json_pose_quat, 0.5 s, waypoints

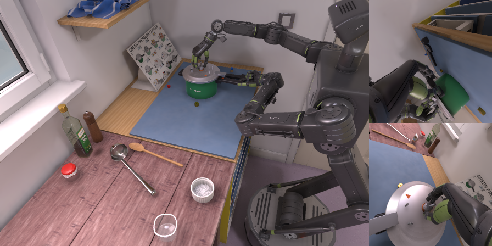R 647 -270 177, 0 0 -100, 73 69 0, 28, tips 15 25 124, 24 68 125, 7 68 126, -10 40 66, -21 39 59. L 419 -254 115, 95 2 -30, 7 96 27, 24, tips 15 -27 124, 25 -64 126, 7 -67 125, -10 -43 56, -22 -42 51. Base. Camera 230 899 877, 32 -67 -67, -93 -37 -7
{"right": {"position": [0.647, -0.270, 0.177], "rotation": [0.002, 0.395, 0.919, 0.001], "gripper": 0.028, "thumb": [0.015, 0.025, 0.124], "index": [0.024, 0.068, 0.125], "middle": [0.007, 0.068, 0.126], "ring": [-0.010, 0.040, 0.066], "little": [-0.021, 0.039, 0.059]}, "left": {"position": [0.419, -0.254, 0.115], "rotation": [0.586, 0.107, 0.798, 0.088], "gripper": 0.024, "thumb": [0.015, -0.027, 0.124], "index": [0.025, -0.064, 0.126], "middle": [0.007, -0.067, 0.125], "ring": [-0.010, -0.043, 0.056], "little": [-0.022, -0.042, 0.051]}, "base": [0.000, 0.000, 0.000]}

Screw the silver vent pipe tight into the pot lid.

{"right": {"position": [0.648, -0.272, 0.177], "rotation": [0.002, 0.526, 0.850, 0.000], "gripper": 0.004, "thumb": [0.017, 0.048, 0.118], "index": [0.022, 0.056, 0.123], "middle": [0.006, 0.055, 0.121], "ring": [-0.010, 0.040, 0.063], "little": [-0.021, 0.039, 0.057]}, "left": {"position": [0.418, -0.253, 0.115], "gripper": 0.008, "thumb": [0.014, -0.036, 0.122], "index": [0.024, -0.063, 0.125], "middle": [0.005, -0.058, 0.122], "ring": [-0.010, -0.043, 0.055], "little": [-0.022, -0.042, 0.050]}}
